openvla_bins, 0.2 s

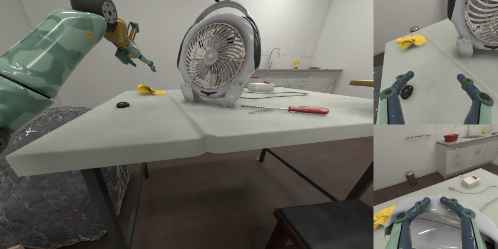R 126 -443 445, 18 -1 98, 98 11 -18, 13, tips 0 -13 96, 0 11 96. L -134 -179 388, 15 13 98, 93 33 -19, 60, tips 0 36 96, 0 -36 97. Head -10 23. Camera 879, 0 -92 -39

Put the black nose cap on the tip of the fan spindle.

128 128 128 128 128 128 38 128 128 128 128 128 128 111 132 129 106 114 115 184 128 128 128 128 128 128 128 128
